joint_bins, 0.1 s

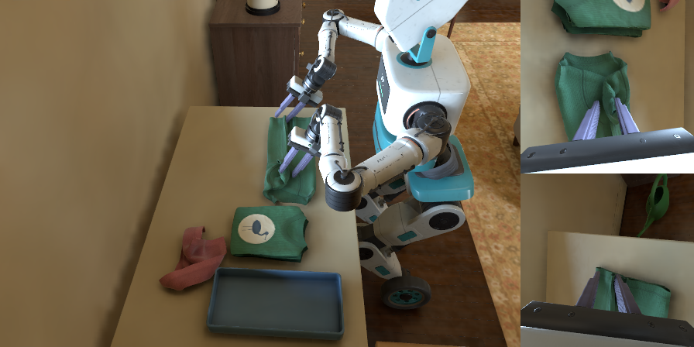R joints 85 46 -94 132 46 -85 -1, 466 -152 779, 58 0 -81, -81 0 -58, 35. L joints 89 44 -93 133 60 -88 1, 430 144 783, 46 1 -89, 89 1 46, 36. Torso joints 207. Base. Camera 394 1130 1790, 9 -69 -72, -100 -9 -5

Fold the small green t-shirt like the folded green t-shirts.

129 128 130 128 136 127 126 71 129 127 130 127 136 127 126 71 128 128 128 128
